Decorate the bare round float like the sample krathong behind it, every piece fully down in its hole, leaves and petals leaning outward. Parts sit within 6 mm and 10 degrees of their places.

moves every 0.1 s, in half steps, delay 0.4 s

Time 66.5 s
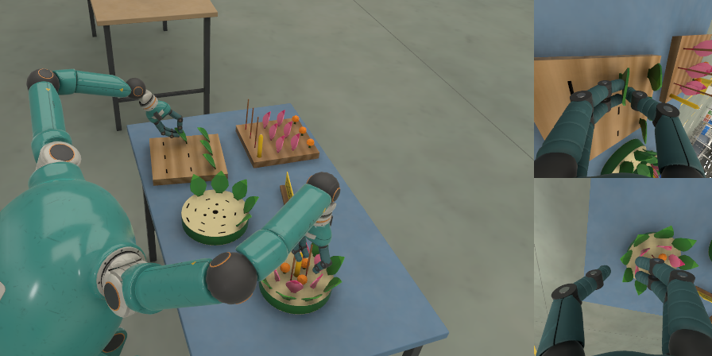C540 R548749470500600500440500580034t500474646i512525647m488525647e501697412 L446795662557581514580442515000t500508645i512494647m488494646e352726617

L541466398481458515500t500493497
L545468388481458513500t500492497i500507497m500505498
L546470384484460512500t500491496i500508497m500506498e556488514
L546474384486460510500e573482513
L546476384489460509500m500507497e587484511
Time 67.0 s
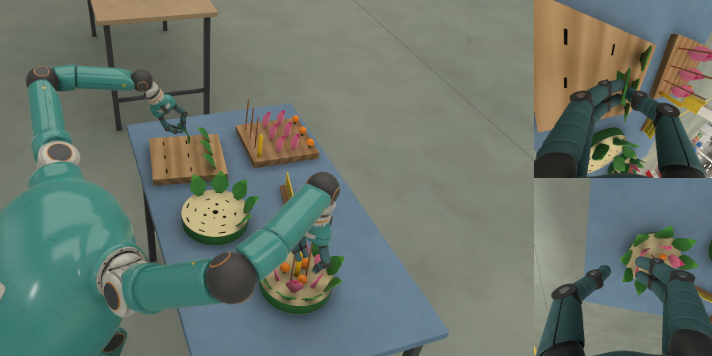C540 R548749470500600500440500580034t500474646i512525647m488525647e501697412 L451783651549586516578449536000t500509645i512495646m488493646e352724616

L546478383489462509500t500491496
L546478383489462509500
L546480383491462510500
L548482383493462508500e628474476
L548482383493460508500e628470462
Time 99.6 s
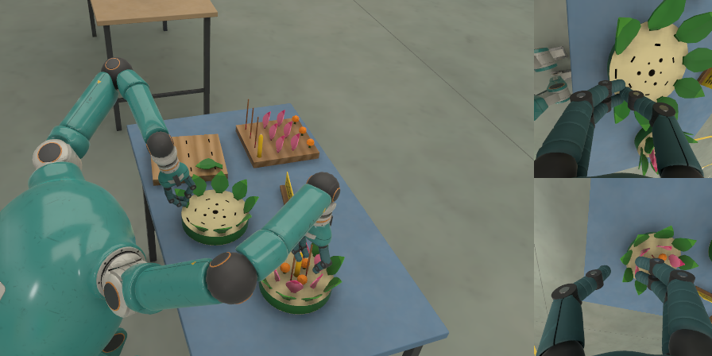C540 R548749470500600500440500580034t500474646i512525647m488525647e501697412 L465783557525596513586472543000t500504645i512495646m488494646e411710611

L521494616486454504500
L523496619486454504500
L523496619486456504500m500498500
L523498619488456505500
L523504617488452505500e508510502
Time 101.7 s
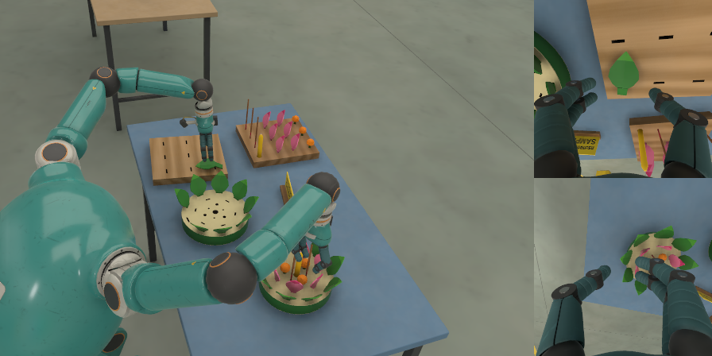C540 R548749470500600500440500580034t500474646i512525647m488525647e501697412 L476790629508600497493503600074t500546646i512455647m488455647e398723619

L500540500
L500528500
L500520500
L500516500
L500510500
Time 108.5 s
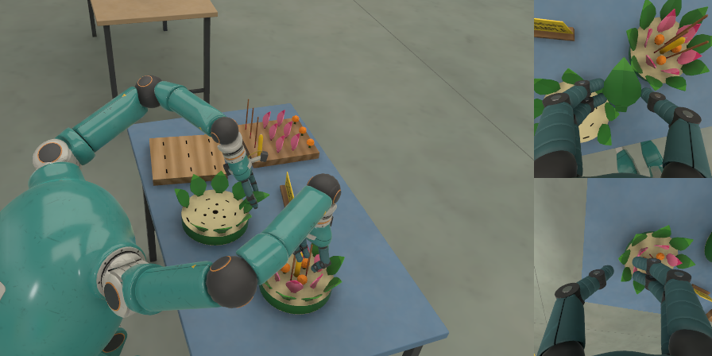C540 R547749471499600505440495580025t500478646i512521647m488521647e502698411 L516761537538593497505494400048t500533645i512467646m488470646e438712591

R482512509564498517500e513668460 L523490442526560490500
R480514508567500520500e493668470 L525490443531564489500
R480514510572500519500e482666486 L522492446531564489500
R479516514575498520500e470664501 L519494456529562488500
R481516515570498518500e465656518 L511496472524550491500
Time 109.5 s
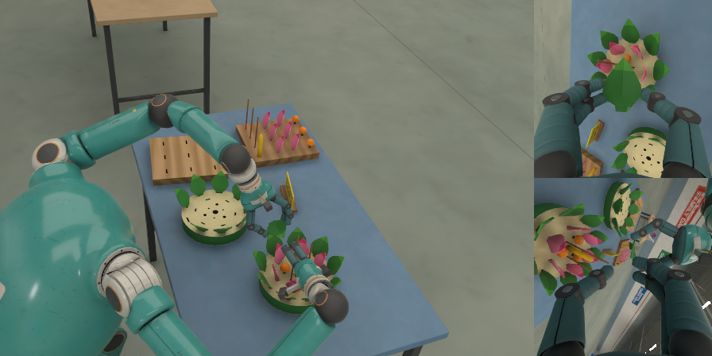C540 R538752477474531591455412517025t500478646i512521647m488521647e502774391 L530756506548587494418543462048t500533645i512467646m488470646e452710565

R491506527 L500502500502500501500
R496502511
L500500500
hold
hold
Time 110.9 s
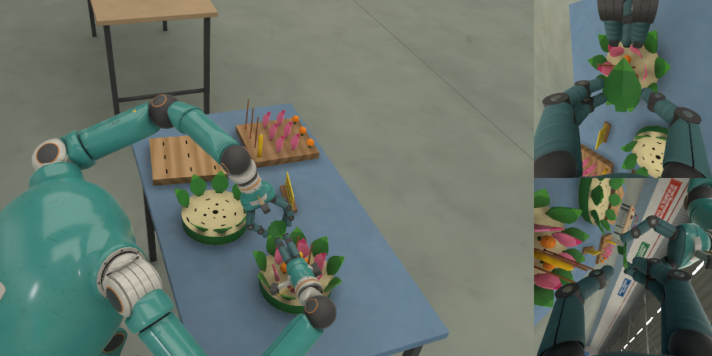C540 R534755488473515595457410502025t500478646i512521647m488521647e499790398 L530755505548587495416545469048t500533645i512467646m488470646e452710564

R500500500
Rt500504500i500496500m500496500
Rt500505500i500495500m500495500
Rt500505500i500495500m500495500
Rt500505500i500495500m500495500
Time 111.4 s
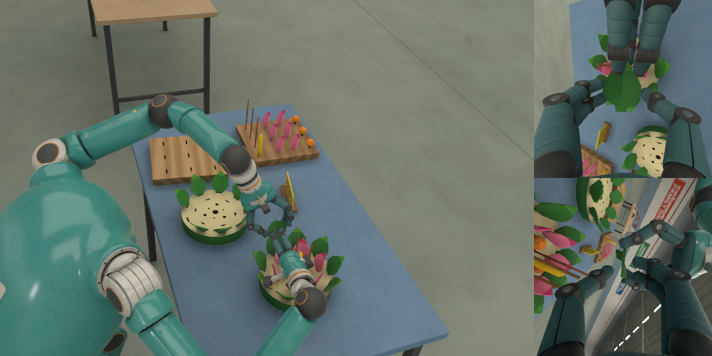C540 R531755493475515596454411502025t500478646i512521647m488521647e499791399 L530755505548587495416545469048t500533645i512467646m488470646e452710564

Rt500505500i500495500m500495500
Rt500505500i500495500m500495500
Rt500505500i500495500m500495500
Rt500505500i500495500m500495500
Rt500505500i500494500m500494500
Rt500505500i500494500m500494500
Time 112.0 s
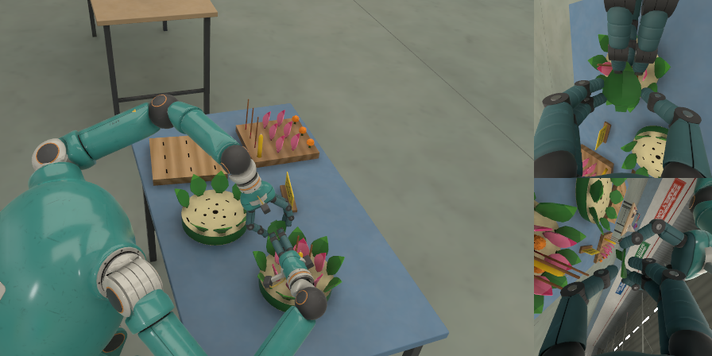C540 R531755493475515596454411502012t500485646i512514647m488514647e499791399 L530755505548587495416545469048t500533645i512467646m488470646e452710564

Rt500502499i500499499m500498499
Rt500505497i500498498m500496497
Rt500508495i500496497m500493496
Rt500509495i500495497m500492496
Rt500509496i500494498m500491497
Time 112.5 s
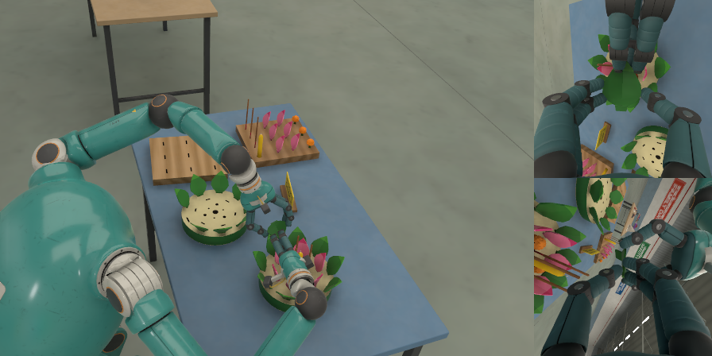C540 R531755493475515596454411502000t500491646i512507647m488509648e499791399 L530755505548587495416545469048t500533645i512467646m488470646e452710564

hold
hold
Ri500494497m500492496
hold
hold
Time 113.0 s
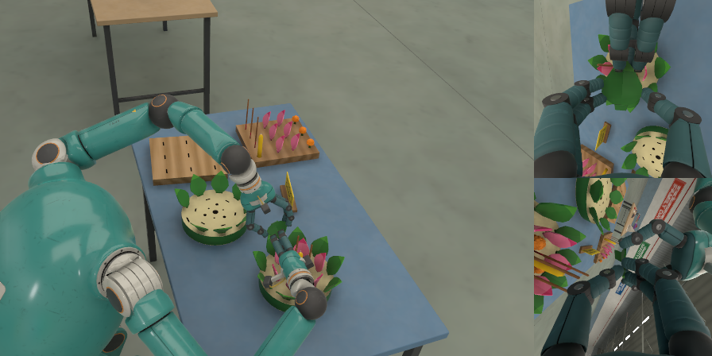C540 R531755493475515596454411502000t500493645i512506646m488508647e499791399 L530755505548587495416545469049t500534645i512466646m488469646e452710564

Lt500497500i500503500m500502500
Lt500499500i500501500m500501500
Lt500501500i500499500m500499500
Lt500503500i500497500m500497500
Lt500504500i500496500m500496500
Lt500508500i500492500m500491500
Rt500504498i500497499m500495498 Lt500510500i500491500m500488500
Rt500501499i500500501m500497499
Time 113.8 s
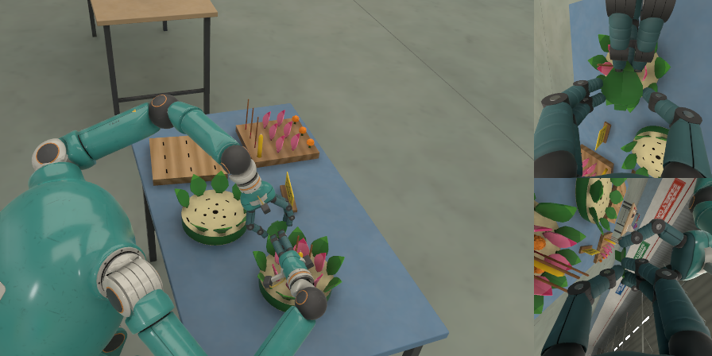C540 R531755493475515596454411502000t500493645i512506646m488508646e499791399 L530756505548587495416545469053t500536646i512464646m488467646e452710564

Rt500501500m500498500 Lm500494500
Li500498500
hold
Rt500503499m500497499
hold
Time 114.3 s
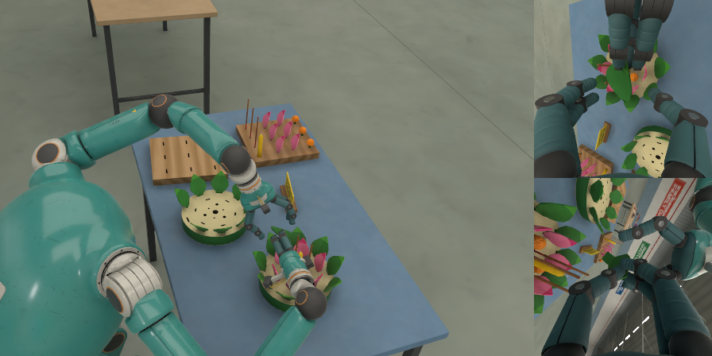C540 R532755493475515596454411502000t500495644i512504645m488506645e499791399 L530755505548587495416545469073t500546646i512455646m488456646e452710564

Ri500499499m500496499
hold
hold
L491484501
L482466503
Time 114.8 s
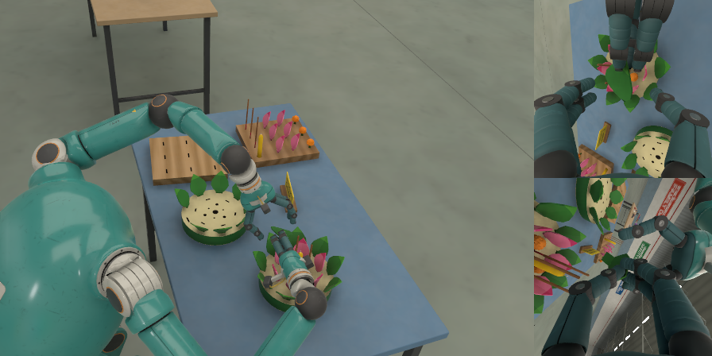C540 R531755493475515596454411502000t500494645i512504646m488506646e499791399 L530755505548587495416545469076t500547646i512454646m488454646e452710564

L472450503
L467442504
L470446503
L476460503
L489480503
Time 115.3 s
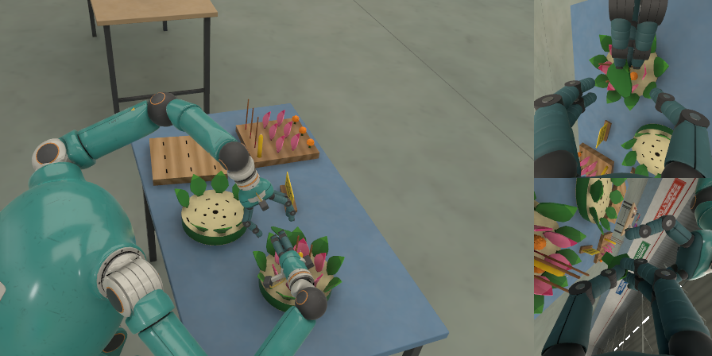C540 R532755493475515596454411502000t500494645i512504645m488506646e499791399 L528752506549587495416545469076t500547646i512454646m488454646e451708565

hold
hold
L501500498
L498496499
L492486499
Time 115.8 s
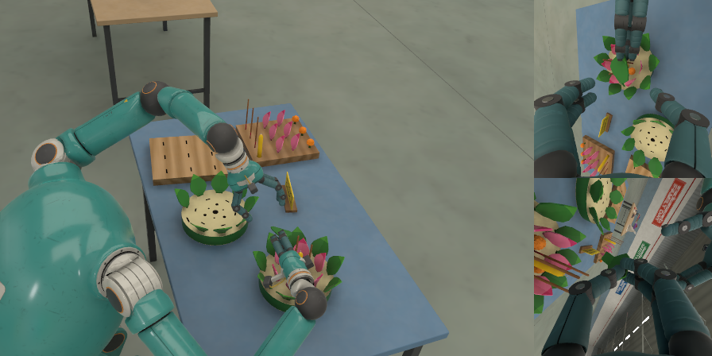C540 R531755493475515596454411502000t500494645i512504645m488506646e499791399 L521740506549587495416545469076t500547646i512454646m488454646e447702567

L484476505500498500500
L472474520500494500500
R499500504498500499500 L462478540499488502500t500496500i500504500m500505500
R491500516495498496500 L449488567499484502500t500488500i500512500m500512500
R481500534491496495500 L436496587501482503500t500488500i500512500m500512500e448486576
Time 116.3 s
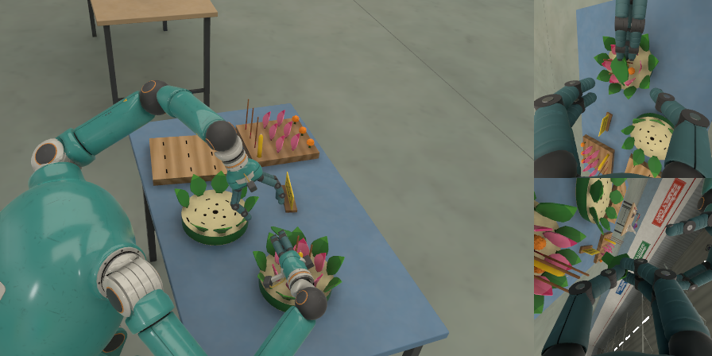C540 R532755493475515596454411502000t500494645i512504645m488506646e499791399 L521739506548587494416545469076t500547646i512454646m488454646e446701567

R467500563487494494500 L431502597501484504500t500489500i500512500m500512500e437490583
R453500588483492493500 L430504599501484504500t500488500i500512500m500512500
R443500604481490494500 L430506599499484502500t500498500i500502500m500502500
R439500611483490494500i500498500m500496498e564444550 L431502597499486502500t500494498i500504499m500504499
R438500614483490493500t500504498i500497499m500495497 L430504599501488503500t500499500i500501500m500501500
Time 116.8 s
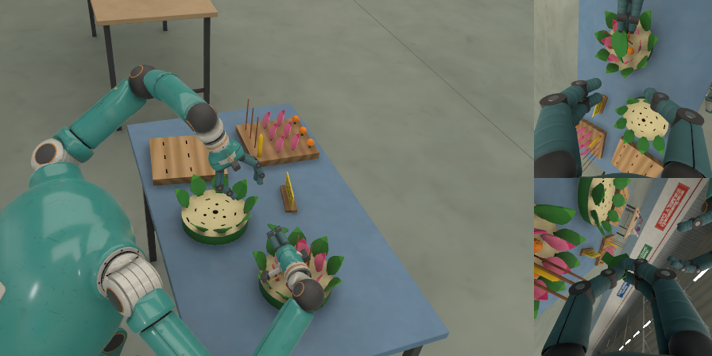C540 R529755498474520594452413505000t500494645i512504645m488506646e501789400 L507734522548588501420544458056t500537646i512464647m488464646e437697579

R438502614483492493500t500505498m500494497 L431504597501488503500t500495500i500504500m500503500
R440500609485490495500t500507497i500496498 L432506600499486502500t500498501e406516558
R445500598485490495500i500496498m500493497 L433506598499486502500t500498500i500501500e400518550
R460500573487492496500t500508496i500495498 L431506597499486502500t500495498i500504499m500504499e398522543
R474500546489492496500m500492497 L431504597502488501500t500499500i500501500m500500501e396528536
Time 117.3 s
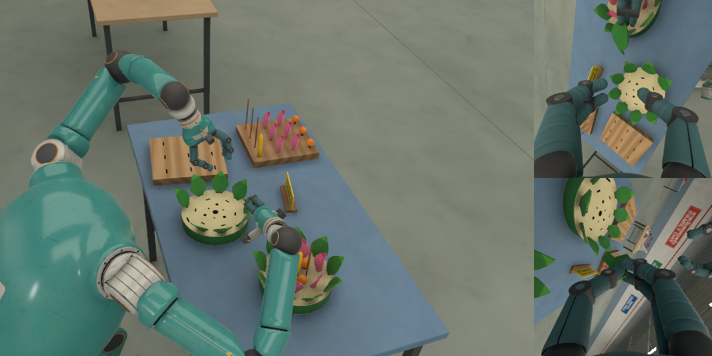C540 R512756527467538587445418515000t500494645i512504645m488506646e517776412 L487735549546588507426543448040t500529645i512471646m488472646e417699601

R489498522t500506497i500497498m500493497 L431502595502488501500t500496500i500503500m500502500e395528527
R496500507t500503499i500499500m500496499 L431506597500486500500t500502501i500500501m500500501e393532518
Rt500502499i500500501m500497499 L433506598500486500500m500501500e390530509
L433506598502486501500
Ri500499499 L431504597502486501500
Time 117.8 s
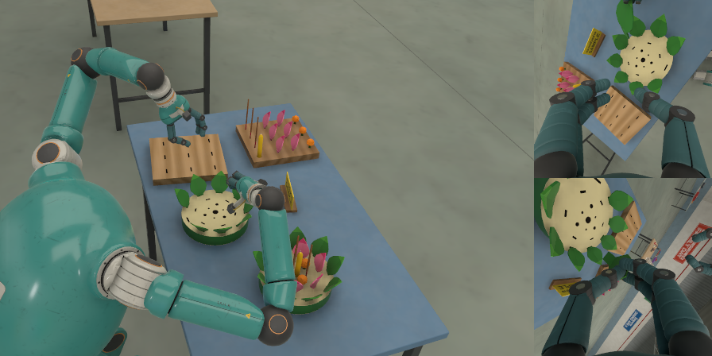C540 R501757547462550578440422520000t500495644i512503645m488506646e527768436 L468737576545588512433543440033t500525645i512475646m488474646e389705614

Rm500496498 L431506597500486500500
L433506598501486498500
L433504596501484498500
L438504589503484499500
L445506579503484499500
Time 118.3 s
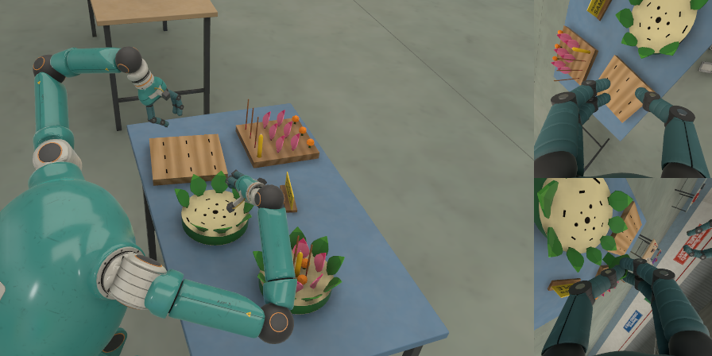C540 R500757547462549578440422520000t500494645i512504646m488506646e527768438 L448738603543588518441543431034t500526645i512475647m488475647e360713615

L460504559501486498500
L475502538501488498500
L488502517502492501500
L496500505
hold
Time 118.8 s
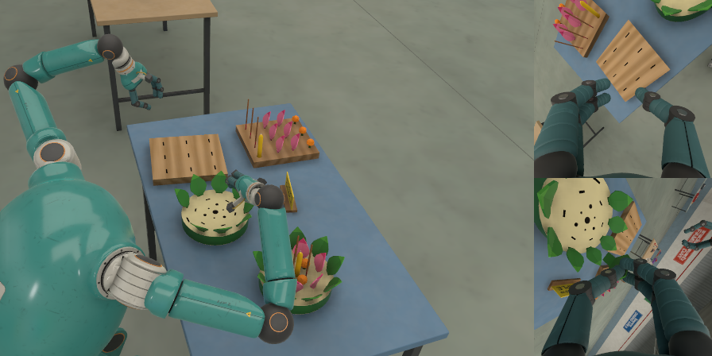C540 R500757547462549578440422520000t500494645i512504645m488506646e527768438 L431740627542587525453544424034t500526645i512475647m488475647e340719609

hold
hold
B500501498
B500503495
B499506491
B498510487
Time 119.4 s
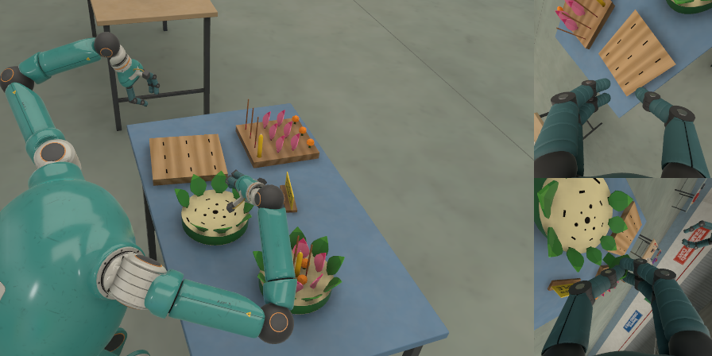C540 R500757547462549578440422520000t500494645i512504645m488506646e527768438 L429740631541587527456545422034t500526645i512475647m488475647e337720607

B498512484
B498514480
B498517477
B498519473
B498522470
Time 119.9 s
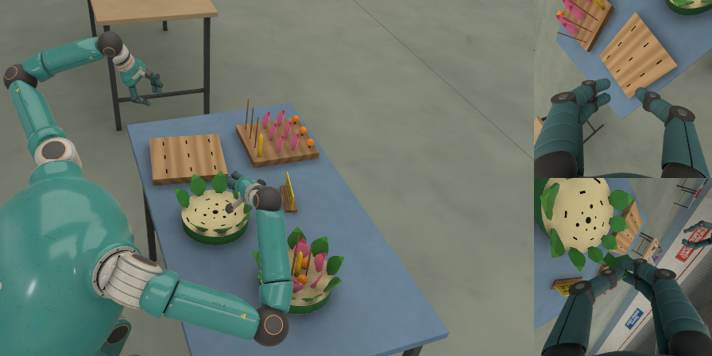C540 R500757546464549579441422522000t500494645i512504645m488506646e524768436 L431740632541587526453545424034t500526645i512475647m488475647e339720610

B497524467
B497526465
L500500500 B497528461
B496529458
B496531456
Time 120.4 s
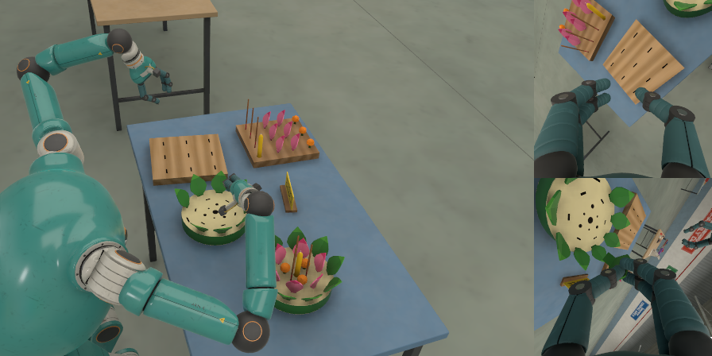C540 R499757543472549582443422527000t500494645i512504645m488506646e513768432 L439740635544587522446545429034t500526645i512475647m488475647e345720623

B496533455
B496535452
B497536450
B497537448
B496538447
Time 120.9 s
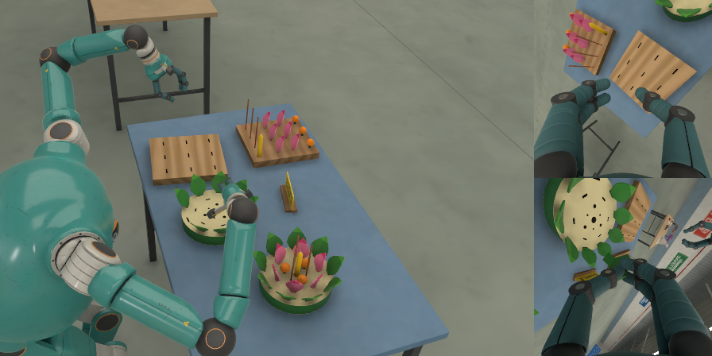C540 R497757538486549586448422536000t500494645i512504645m488506646e494768426 L452740639547587515436545438034t500526645i512475647m488475647e356720640

B496539446
B496539446
B496540445
B496540444
B496540444
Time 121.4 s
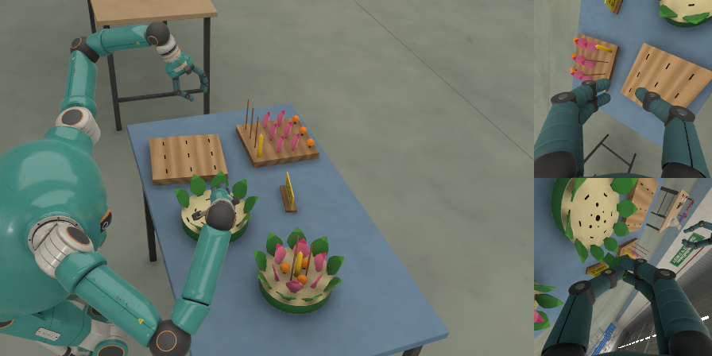C540 R493757533502549587456422545000t500494645i512504645m488506646e469768424 L468740641548587505425545451034t500526645i512475647m488475647e374720661

B496540444
B496540445
B496539446
B496539446
B496538447
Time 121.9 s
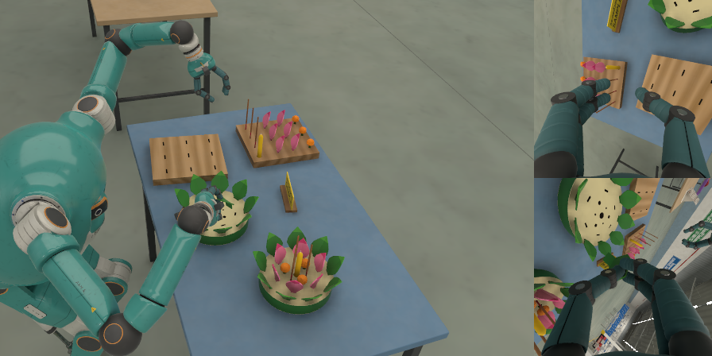C540 R488757529521549584467422554000t500494645i512504645m488506646e442768427 L486740639549587495416545468034t500526645i512475647m488475647e398720678

B496537448
B496535451
B496534453
B496533454
B497532456
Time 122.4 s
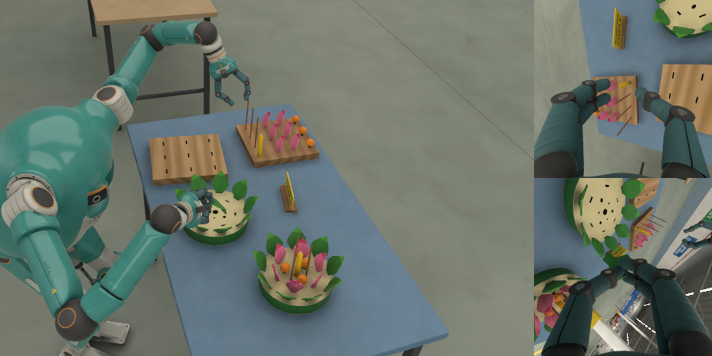C540 R482757526538549578478422559000t500494645i512504645m488506646e416768436 L503740634547587485412545486034t500526645i512475647m488475647e425720690

B497530459
B497528461
B497525464
B497523467
B497521470
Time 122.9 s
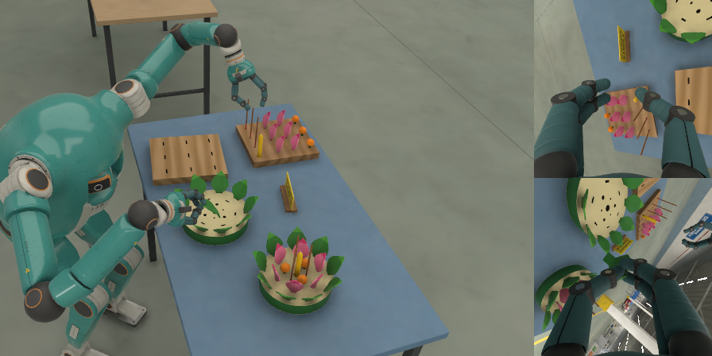C540 R477757524550549571488422562000t500494645i512504645m488506646e395768447 L515740628544587478411545500034t500526645i512475647m488475647e450720696

B497519473
B498517477
B498515481
B498512484
B499509487
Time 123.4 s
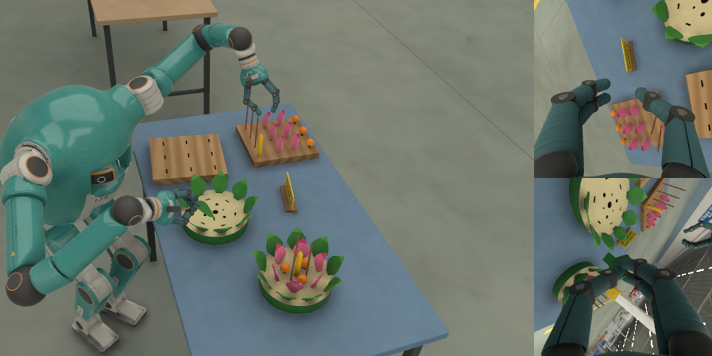C540 R473757523559549564497422563000t500494645i512504645m488506646e381768458 L525740621540587472412545513034t500526645i512475647m488475647e469720697

B499506491
B500503495
hold
hold
hold
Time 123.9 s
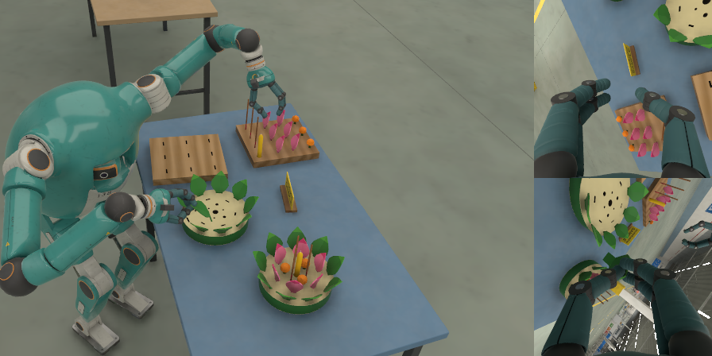C540 R471757524563549560501423563000t500494645i512504645m488506646e375768465 L529740617538587469413545519034t500526645i512475647m488475647e479720697

hold
R494508513497498503500
R486518529494494506500
R475530551491492508500
R465544571491492508500
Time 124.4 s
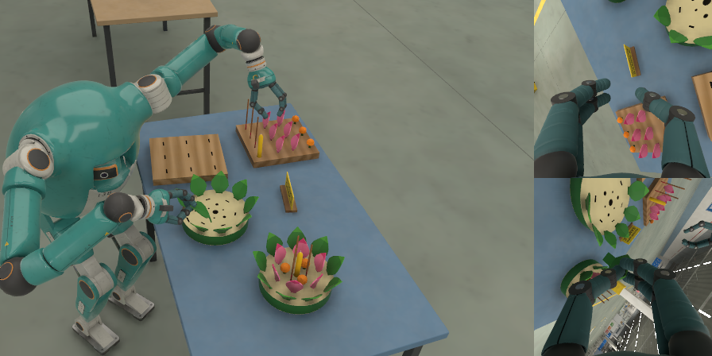C540 R470757523563549559501422563000t500494645i512504645m488506646e374768465 L529740616538587469413545519034t500526645i512475647m488475647e480720697

R456554585491490510500
R455560588490488511500
R459558581492488512500
R466554567493490510500
R478546541494492506500
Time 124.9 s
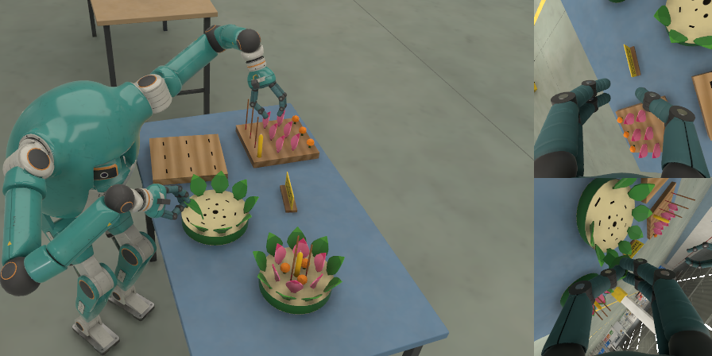C540 R464765536557557559502427568000t500494645i512504645m488506646e375768466 L529740617538587469413545519034t500526645i512475647m488475647e480720697

R490534518497496503500
R497520503
hold
R500500500
hold
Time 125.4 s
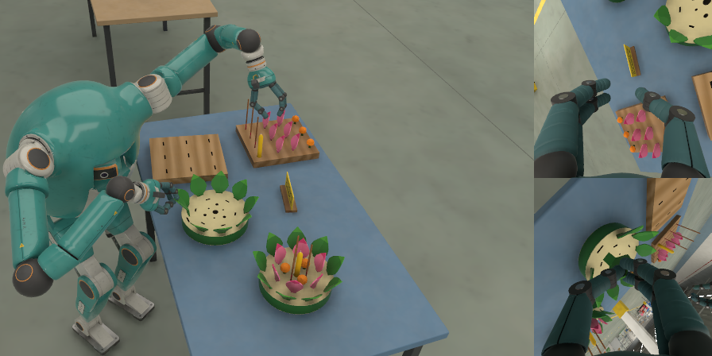C540 R455779552547566559502432574000t500494645i512504645m488506646e381773468 L530740617538587469413545519034t500526645i512475647m488475647e480720697

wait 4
R500506500
R500514500
R500518500
R500516500
R500514500
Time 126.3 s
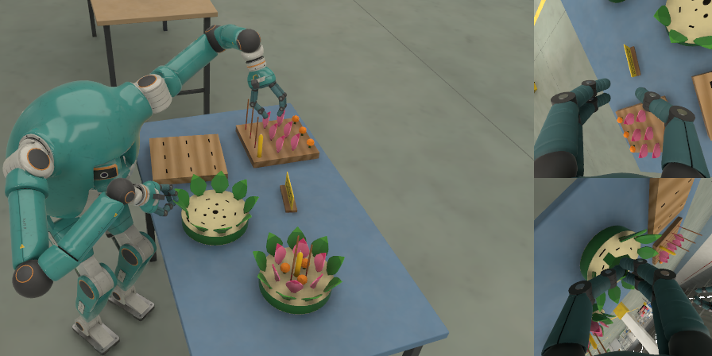C540 R454781553546566559502432574000t500494645i512504645m488506646e380774469 L529740617538587469413545519034t500526645i512475647m488475647e480720697

R500512500
R500512500
R500510500
R500506500
hold
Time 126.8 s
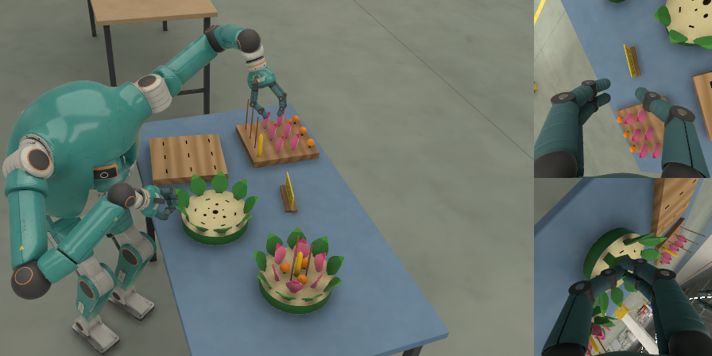C540 R454786553546566559502432574000t500494645i512504645m488506646e379776469 L529740617538587469413545519034t500526645i512475647m488475647e480720697

hold
R502506501
R502514501
R502518501
R502516501t500503499i500499500m500497499
R500514500t500501500m500499500
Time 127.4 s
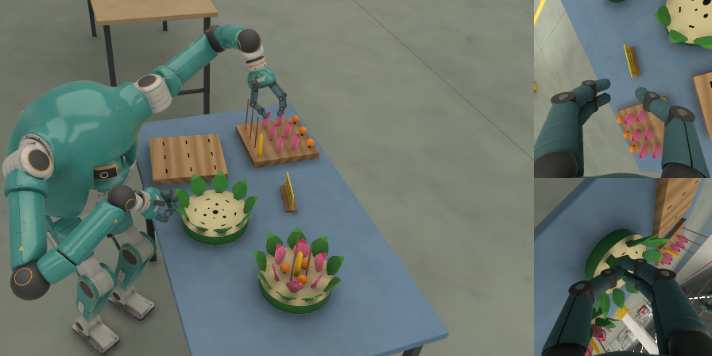C540 R454787553546566559502432574000t500494645i512504645m488506646e378777469 L529740617538587469413545519034t500526645i512475647m488475647e480720697

Rt500499500i500501500m500501500
R500504500t500497500i500502500m500502500
Rt500496500i500504500m500503499
Rt500495500i500505500m500503499
Rt500491501i500509501m500509500
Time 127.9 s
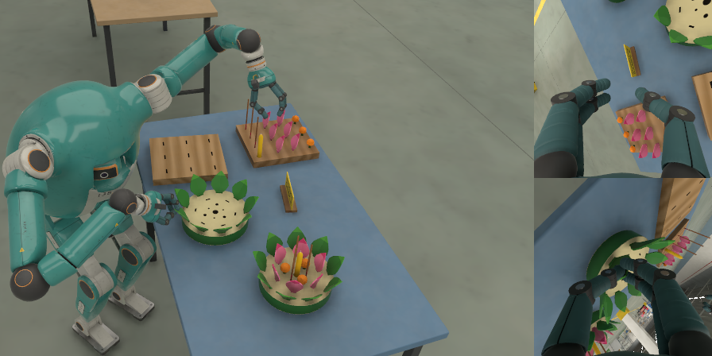C540 R455791553546566559502432574000t500494645i512504645m488506646e377780470 L529740617538587469413545519034t500526645i512475647m488475647e480720697

Ri500509501m500509500
hold
R498498499m500502501
R491486495 L504504506500494506500
R482472490499500502500i500501500m500499500 L512512514502484513500
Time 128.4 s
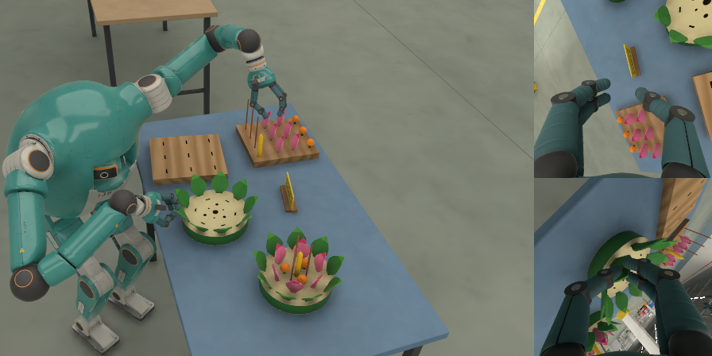C540 R455792553546566559502432574005t500488645i512509646m488511646e377780470 L530740616538587469413545519034t500526645i512475647m488475647e480720697

R473460472498506508500t500499500 L529530535503472524500
R466454449494512513500 L545550555505462531500
R460452422493518515500 L557564571507458532500
R455454399493520517500 L561568579509458530500
R452460388493520517500 L562570581512458529500
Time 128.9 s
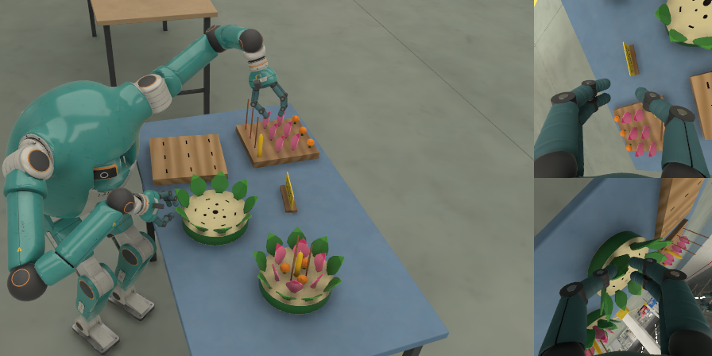C540 R453789552546566559502433574016t500483646i512516646m488517647e376778469 L531741618535589472410541514034t500526645i512475647m488475647e481720696

R453462386493520515500 L565572580513458525500
R453462386494518513500 L565574580513458523500
R451462385492518512500 L565572580514460521500
R451462385492518512500 L565574580517458520500
R453462386492520512500 L563574577521456519500
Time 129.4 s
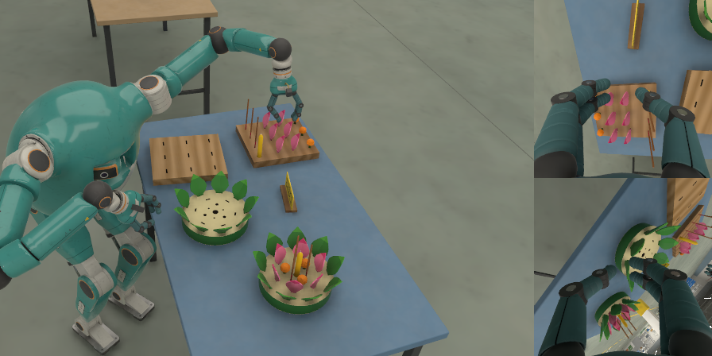C540 R442777530545576547523439576017t500482646i512516646m488517646e358759462 L545758638516598487403513480034t500526645i512475647m488475647e483720694

R455464391493520510500 L558570569522458518500e554524436
R457468398493518508500 L550562558522460516500
R456468395493518508500 L537548541520468511500
R454466388493522510500 L520540521515478507500
R453466390491524510500 L510524507510488503500
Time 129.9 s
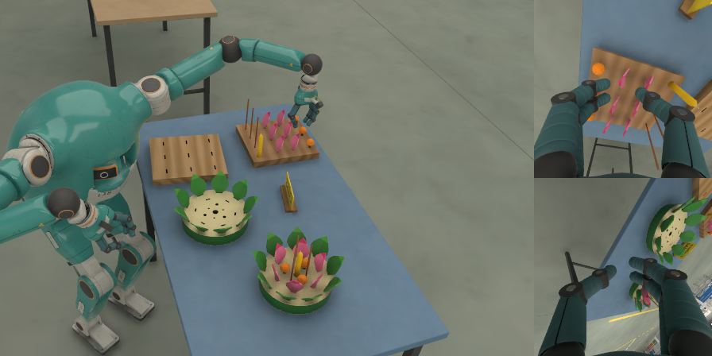C540 R429766498544583534543448574017t500482646i512516646m488517646e333741466 L561778660495600504417499444034t500526645i512475647m488475647e494724684

R456470395491526510500 L504510501
R464476415491524508500 L500502500
R477484442492520506500
R487492468494514504500
hold
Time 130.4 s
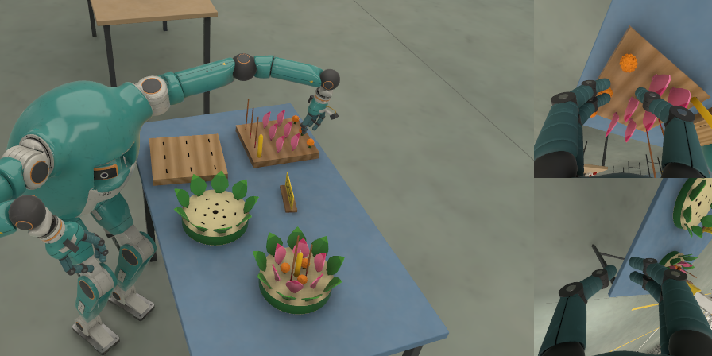C540 R419758472542588522558455568017t500482646i512516646m488517646e327740469 L568790670483597515434500425034t500526645i512475647m488475647e505731669

R499502497
R501502498
hold
hold
hold
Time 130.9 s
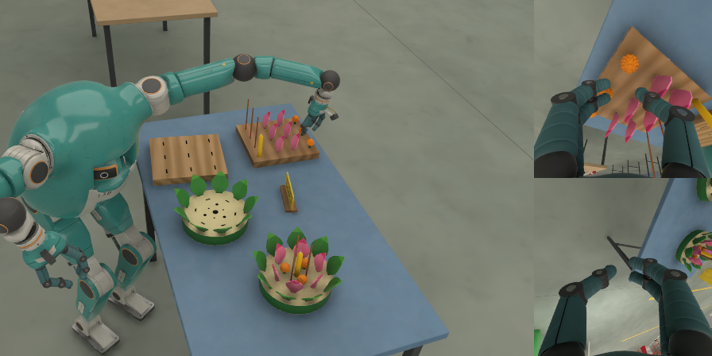C540 R412752455541591509571462560017t500482646i512516646m488517646e327738469 L569791670483597516435501424034t500526645i512475647m488475647e505731669

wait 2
L508496488
L514496475
L516502471
L511508478
L506508489
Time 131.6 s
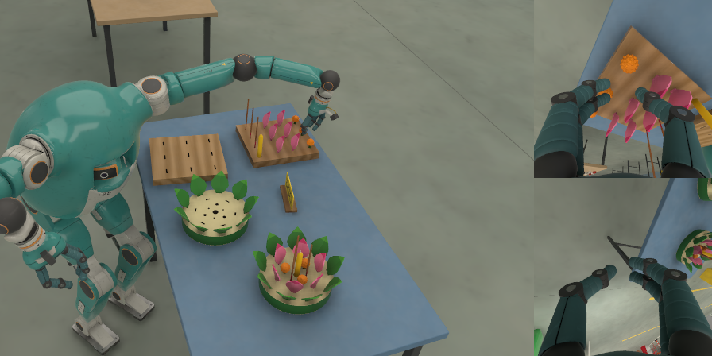C540 R412753455540591509571463560017t500482646i512516646m488517646e327738469 L569791670483597516435501424034t500526645i512475647m488475647e505731669

hold
L500500500
hold
hold
hold
